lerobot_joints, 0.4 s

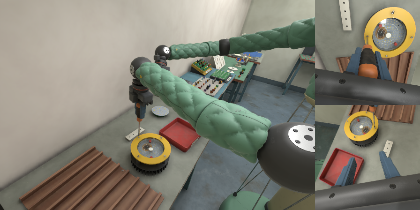R joints 54 51 -61 92 -75 62 121, 833 -241 266, 8 70 -71, 99 -10 0, 50. L joints 70 16 -78 73 69 -90 -85, 897 -41 230, 0 0 -100, -64 77 0, 27. Torso joints 885. Base. Camera 841 551 658, -2 -85 -53, -100 -3 9
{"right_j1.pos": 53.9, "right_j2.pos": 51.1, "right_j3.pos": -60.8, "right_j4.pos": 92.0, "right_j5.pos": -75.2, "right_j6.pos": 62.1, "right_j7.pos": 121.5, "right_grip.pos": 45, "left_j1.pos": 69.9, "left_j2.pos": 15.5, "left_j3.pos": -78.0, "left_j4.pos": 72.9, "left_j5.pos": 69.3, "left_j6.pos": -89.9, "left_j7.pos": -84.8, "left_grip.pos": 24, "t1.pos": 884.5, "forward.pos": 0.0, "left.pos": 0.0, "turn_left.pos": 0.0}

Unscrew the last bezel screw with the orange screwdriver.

{"right_j1.pos": 53.9, "right_j2.pos": 51.0, "right_j3.pos": -60.8, "right_j4.pos": 91.9, "right_j5.pos": -75.2, "right_j6.pos": 62.2, "right_j7.pos": 121.5, "right_grip.pos": 45, "left_j1.pos": 68.9, "left_j2.pos": 15.1, "left_j3.pos": -77.3, "left_j4.pos": 72.1, "left_j5.pos": 68.2, "left_j6.pos": -89.9, "left_j7.pos": -77.1, "left_grip.pos": 0, "t1.pos": 884.5, "forward.pos": 0.0, "left.pos": 0.0, "turn_left.pos": 0.0}
